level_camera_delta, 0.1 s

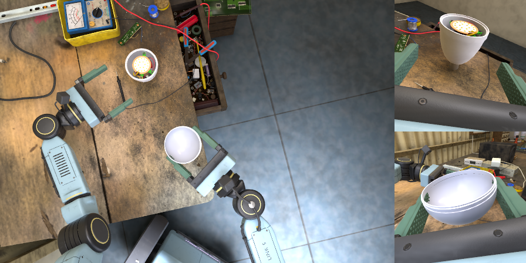R -42 819 57, -74 0 68, 66 -23 72, 84. L -238 918 228, 78 17 61, 62 -1 -79, 110. Camera 1010, -1 99 11, 100 1 0

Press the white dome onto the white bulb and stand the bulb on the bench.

R500500500500500500490 L536506526500500500500
